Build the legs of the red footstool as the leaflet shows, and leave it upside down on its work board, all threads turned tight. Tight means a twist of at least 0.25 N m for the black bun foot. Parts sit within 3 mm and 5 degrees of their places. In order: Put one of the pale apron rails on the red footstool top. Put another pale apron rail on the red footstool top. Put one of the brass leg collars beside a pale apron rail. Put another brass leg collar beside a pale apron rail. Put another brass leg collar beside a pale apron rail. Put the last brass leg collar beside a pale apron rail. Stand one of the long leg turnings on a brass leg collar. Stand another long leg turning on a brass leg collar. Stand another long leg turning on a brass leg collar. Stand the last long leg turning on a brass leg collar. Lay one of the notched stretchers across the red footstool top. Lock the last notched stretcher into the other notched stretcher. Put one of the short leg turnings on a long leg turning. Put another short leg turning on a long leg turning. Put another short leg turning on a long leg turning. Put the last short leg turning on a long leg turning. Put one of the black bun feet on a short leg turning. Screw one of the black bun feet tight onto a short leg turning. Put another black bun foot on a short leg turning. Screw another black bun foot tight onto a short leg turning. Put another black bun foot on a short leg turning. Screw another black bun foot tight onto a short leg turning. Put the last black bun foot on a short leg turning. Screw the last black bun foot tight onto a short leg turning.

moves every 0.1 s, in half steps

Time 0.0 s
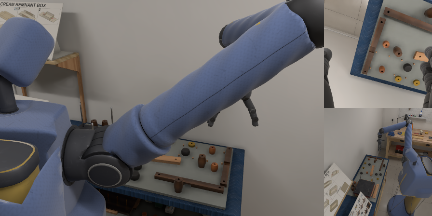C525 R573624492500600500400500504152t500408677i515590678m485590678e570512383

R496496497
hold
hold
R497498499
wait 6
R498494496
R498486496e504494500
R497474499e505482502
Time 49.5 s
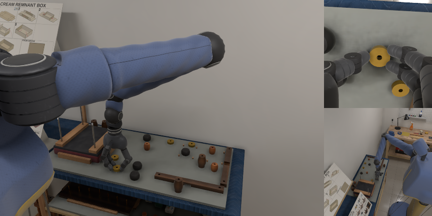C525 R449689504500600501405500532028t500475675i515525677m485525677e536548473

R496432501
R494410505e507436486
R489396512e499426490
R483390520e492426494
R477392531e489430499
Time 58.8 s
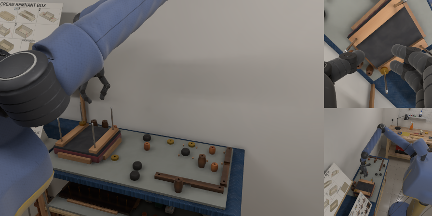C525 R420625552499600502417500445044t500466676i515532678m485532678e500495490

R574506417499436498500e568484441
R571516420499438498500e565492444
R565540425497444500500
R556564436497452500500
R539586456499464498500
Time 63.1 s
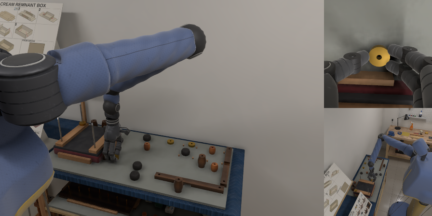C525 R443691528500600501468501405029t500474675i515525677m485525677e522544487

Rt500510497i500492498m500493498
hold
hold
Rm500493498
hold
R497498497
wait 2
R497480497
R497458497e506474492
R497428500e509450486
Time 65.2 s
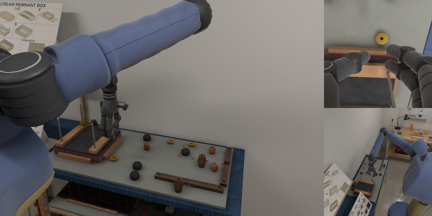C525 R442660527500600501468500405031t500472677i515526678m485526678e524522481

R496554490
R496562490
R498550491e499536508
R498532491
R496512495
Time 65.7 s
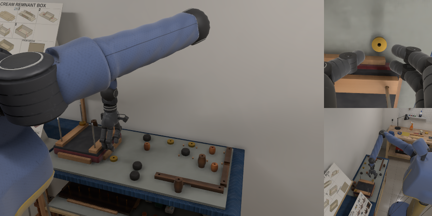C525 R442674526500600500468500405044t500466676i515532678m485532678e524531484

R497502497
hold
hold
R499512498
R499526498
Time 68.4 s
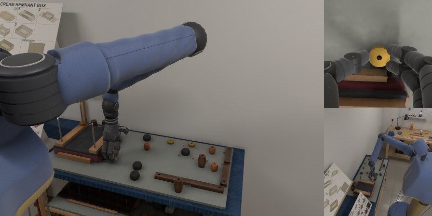C525 R442689525500600501468500405028t500474676i515524677m485525677e523541486

R497402500e508436482
R496386498e506422479
R493382501e506422476
R484380503e499426480
R473382505e490430488
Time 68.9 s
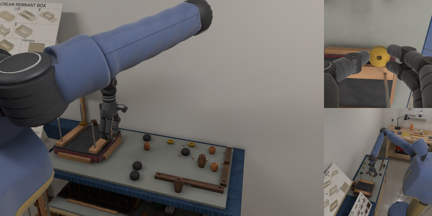C525 R441657525500600501468501405028t500474676i515524677m485525677e524520480

R452392512e471434504
R432404516e453440519
R412424521
R399444524499500498500
R389468525e412486560
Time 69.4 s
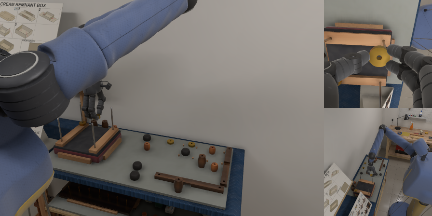C525 R421634530500600501468501405028t500474676i515524677m485525677e510505487

R385484526e408494562
R382496526e409506560
R382504526e405514559
R385506526500500500500e404516554
R385504526e404516549
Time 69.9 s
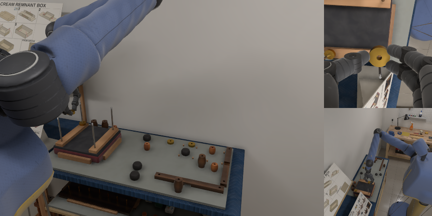C525 R389634538501600500468500405028t500474676i515524677m485525677e482505504

R391504524e406516542
R405506519e420516533
R435514511
R467520505
R489512502
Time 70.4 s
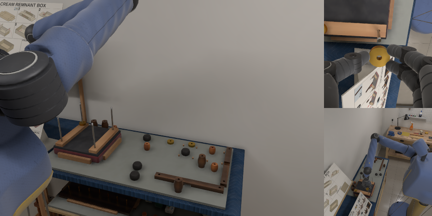C525 R368637543501600499468500405028t500474676i515524677m485525677e462510512

hold
R500498497
hold
hold
R500498497
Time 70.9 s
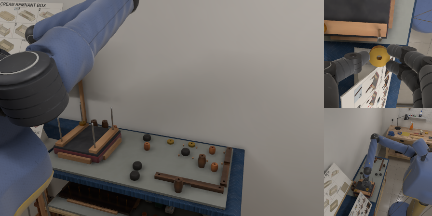C525 R368638543500600500468500405028t500474676i515524677m485525677e462510513

R505500496
R509500495503500500500
R509500495
R508498493502500499500
R506498495502500499500
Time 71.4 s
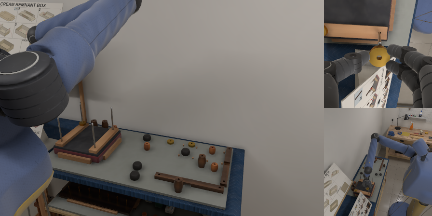C525 R371638542500600501468501405028t500474676i515524677m485525677e465510512

R506500495
R506500495502500499500
R506500495503500500500
R506500495503500500500
R509500495
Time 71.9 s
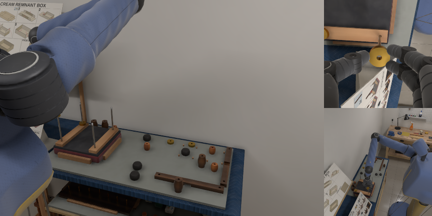C525 R373639541500600503468503405028t500474676i515524677m485525677e468510511

R506502495502500499500
R500504497
R497508497
R497508497
R497508497
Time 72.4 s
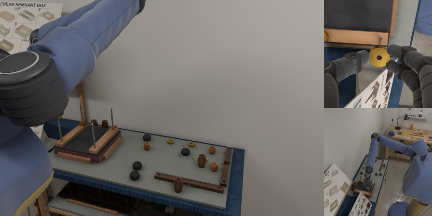C525 R374641541501600504468504405028t500474676i515524677m485525677e468511511

R497506497
R497506497
R496508498
R496508498
hold
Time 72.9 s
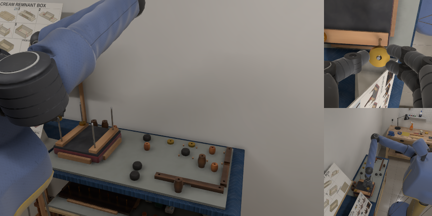C525 R374644541501600504468504405028t500474676i515524677m485525677e468513512

hold
hold
R499510498496500501500e501506502
R498524501493500501500e502522506
R498540501496500501500e501538510
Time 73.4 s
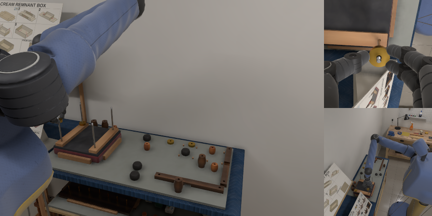C525 R374648541500600501468501405028t500474676i515524677m485525677e468515512

R499556498e499544511
R499564498e495546512
R499568498500500500500
R499562498
R497556497
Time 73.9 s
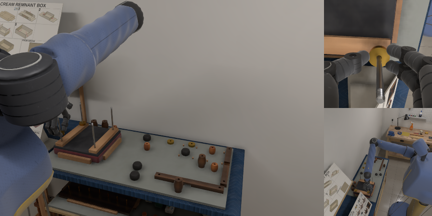C525 R374666541500600500468500405028t500474676i515524677m485525677e466528516

R497540497i500495499
R497524497t500508498i500496499m500494499
R499510498t500503500i500499500m500498500
Rt500499500i500501500m500501500
Rt500498500i500502500m500502500
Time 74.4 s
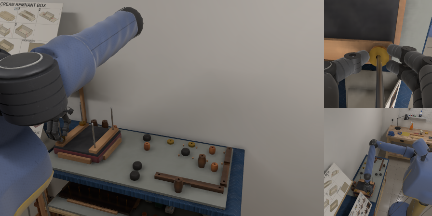C525 R375671541500600500468500405029t500474676i515524678m485526678e466533517

R496498498t500496500i500503500m500503500
Rt500494500i500507500m500506500
Rt500495500
hold
R499494498t500498500i500502500
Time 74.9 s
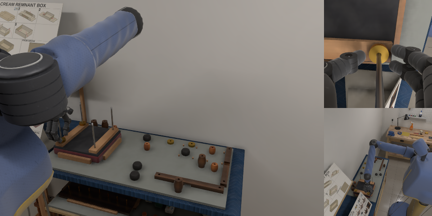C525 R374671541500600500468500405042t500467676i515531678m485531678e465533517

R499478498
R499458498e503470495
R496428498m500501500e505452490
R496402498e512436484
R497388500e514426480
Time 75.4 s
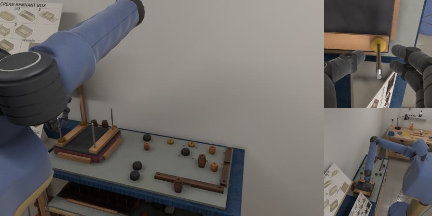C525 R374653541500600501469501405044t500466676i515532678m485532678e467522514

R504386502e519428476
R535416507497504500500e539448472
R570454511497508500500
R597492517500510500500
R609520519500510500500
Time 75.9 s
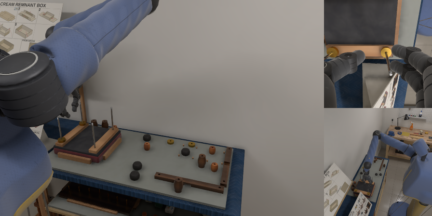C525 R392639544499600501463500407044t500466676i515532678m485533678e481510506

R612532519499510498500e582520469
R611532521499510498500e575518467
R609530519502510499500e575522464
R609530519502510499500e574524463
R611528518502510499500e568522462
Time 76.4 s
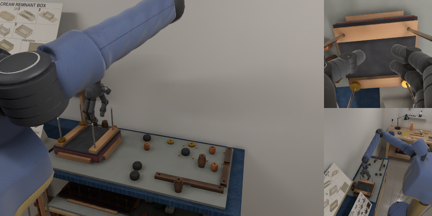C525 R420648549499600500455500411044t500466676i515532678m485533678e503515496

R611530518500510500500e561524463
R611530521500510500500e558524463
R612530519500510497500
R609528519502510499500
R609530519502512499500
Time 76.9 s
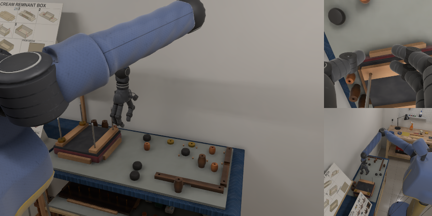C525 R456658556499600500446499416044t500466676i515532678m485533678e519521485

R612530519502512499500e541520467
R612530519502510499500
R609528519502510499500
R609528519502510499500
R611528521502510499500
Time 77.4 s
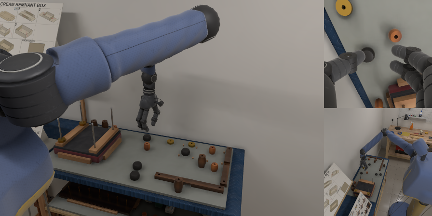C525 R488667562499600500437499422044t500466676i515532678m485533678e530528476

R611528521502510499500e527540479
R602526517500510497500e525548481
R593524515500508497500
R569516512502506499500
R541508507502504499500
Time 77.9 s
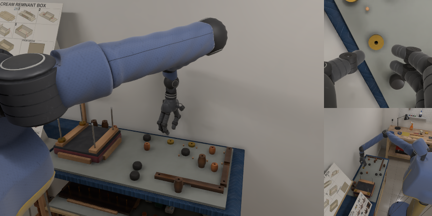C525 R513674566499600500432499427044t500466676i515532678m485533678e536537472

R515502503
hold
hold
hold
R499496498
hold
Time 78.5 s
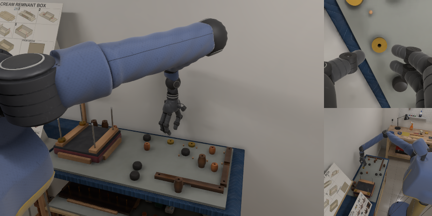C525 R514675566499600500431500427044t500466676i515532678m485533678e536537471

hold
R497496500
hold
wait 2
R497510497
R496526495
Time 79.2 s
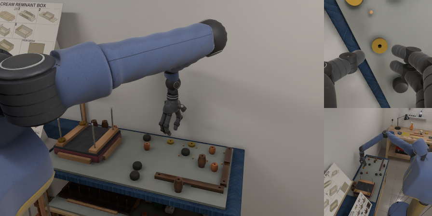C525 R514675566499600500431500427044t500466676i515532678m485533678e536538472

R496540495
R496548498502500499500
R497548497
R497542497
R499528498
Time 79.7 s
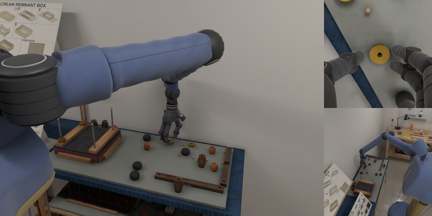C525 R514688566500600500431500427044t500466676i515532678m485533678e535546474

R497516497
R499504498e494504508
R497500500e492502509
Re497510505
hold
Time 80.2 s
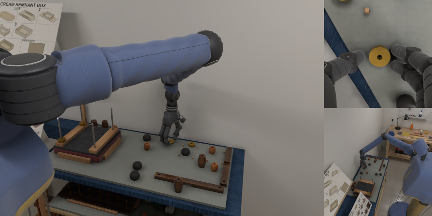C525 R514691566500600501431500427044t500466676i515532678m485533678e534547474

Ri500501501m500500501
hold
Rt500503501i500497501m500497501
Rt500511500i500488500m500488500
Rt500505500i500497500m500496500
Rt500505498i500494498m500494498
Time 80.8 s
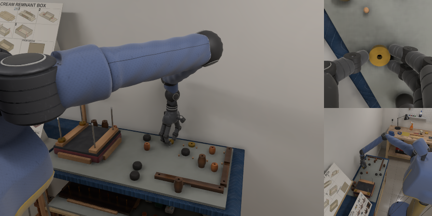C525 R514691566499600500431500427033t500473677i515527678m485528678e534547475

Rt500508497i500492497m500492497
Rt500511496i500490497m500489497
Rt500510497i500491498m500492498
R497498497
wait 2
R499480498
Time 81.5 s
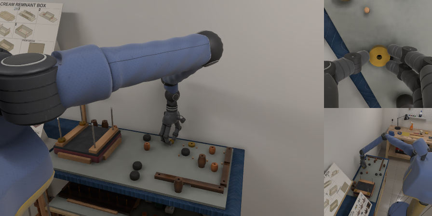C525 R514691566500600501431500427028t500474675i515525677m485525677e534547474

R496460498
R490432501
R482412500e500452494
R464402502
R446402505
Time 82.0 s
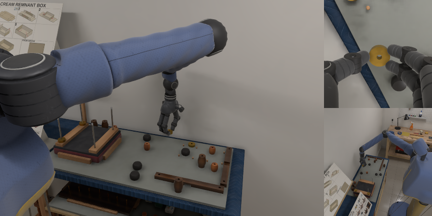C525 R510673566500600501431501427028t500474676i515525677m485525677e536536472

R427414508
R413428509
R403442510497500500500e464470534
R397450513
R394452512
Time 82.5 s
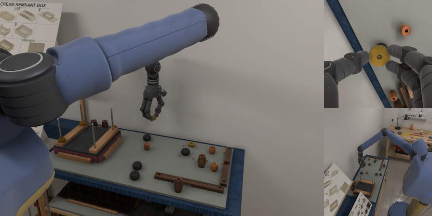C525 R486654569500600501431501427028t500474676i515525677m485525677e528526478

R396452511
R396454508e452484542
R394454510e449482542
R393454511e448482540
R396454511e445482540
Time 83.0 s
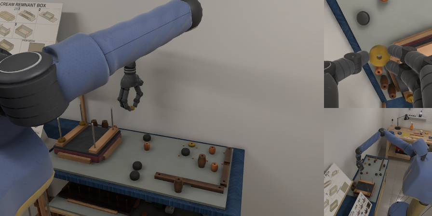C525 R458642573500600500431500427028t500474676i515525677m485525677e515520488

R396452511498500501500e442482540
R397456510e439484540
R406472508
R422490507
R453512504
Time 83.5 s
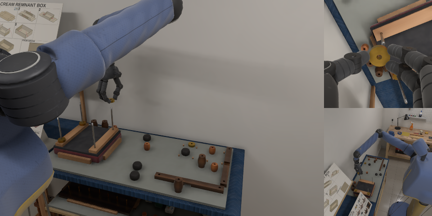C525 R432634576500600500431500427028t500474676i515525677m485525677e500516498

R480524501
R496516498
R499502498
hold
hold
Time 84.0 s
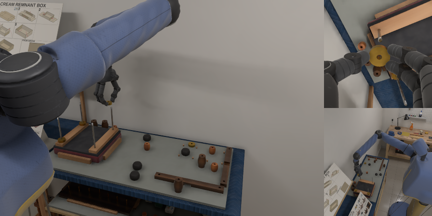C525 R430638576499600500431499427028t500474676i515525677m485525677e499518499

hold
hold
R496498498
hold
hold
